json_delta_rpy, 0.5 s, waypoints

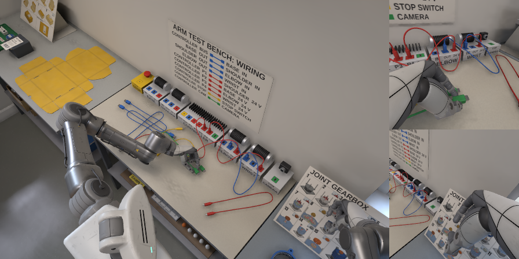R 562 -331 1123, -13 32 -94, 93 37 0, 10, tips 17 32 122, 18 70 124, 7 47 81, -11 43 71. L 531 212 840, -11 -58 -81, -99 14 3, 2, tips 16 -37 134, 17 -64 135, 7 -47 72, -11 -44 64. Base. Camera 11 -271 2058, 45 42 -79, 68 -73 0

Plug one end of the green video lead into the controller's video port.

{"right": {"position": {"x": -0.1, "y": -0.6, "z": -0.3}, "rotation": {"roll": 0.1, "pitch": 0.0, "yaw": 0.0}, "thumb": {"thumb_x": 0.1, "thumb_y": -0.2, "thumb_z": -0.1}, "index": {"index_x": -0.1, "index_y": -0.4, "index_z": 0.0}, "middle": {"middle_x": -0.1, "middle_y": 0.2, "middle_z": -0.5}, "ring": {"ring_x": 0.0, "ring_y": 0.0, "ring_z": 0.1}}, "left": {"position": {"x": -1.4, "y": 30.1, "z": 104.0}, "rotation": {"roll": 0.0, "pitch": 0.1, "yaw": -0.1}, "grip": 0.00, "thumb": {"thumb_x": 2.0, "thumb_y": -17.0, "thumb_z": -6.0}, "index": {"index_x": 3.6, "index_y": 18.1, "index_z": -7.0}, "middle": {"middle_x": 0.1, "middle_y": -1.1, "middle_z": -4.9}, "ring": {"ring_x": 0.0, "ring_y": -1.6, "ring_z": -4.0}}, "base": {"forward": 0.0, "left": -1.0, "turn_left": 0.0}}
